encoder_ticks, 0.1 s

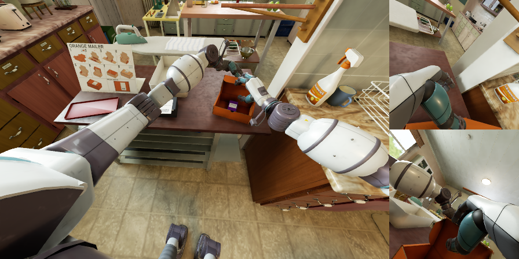R joints 76 50 -75 112 -27 -22 92, 762 -27 202, 62 46 -63, 49 40 77, 47, tips 21 24 153, 30 92 155, 6 92 154. L joints 78 18 -41 61 78 -60 45, 924 -31 166, -25 -84 -49, -93 7 35, 88, tips 22 -4 153, 30 -112 154, 6 -113 154. Torso joints 490. Base. Head 18 55. Camera 178 22 625, 55 18 -82, 31 -95 0
2918,2620,1198,3328,1741,1797,3091,47,21,24,153,30,92,155,6,92,154,2933,2248,1576,2743,2941,1367,2555,88,22,-4,153,30,-112,154,6,-113,154,490,0,0,2048,2254,2673

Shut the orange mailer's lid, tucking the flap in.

2879,2622,1213,3339,1701,1799,3109,47,21,24,153,30,91,155,6,91,154,2924,2254,1573,2750,2952,1338,2587,90,21,-2,153,30,-113,154,6,-112,154,490,0,0,2048,2254,2673
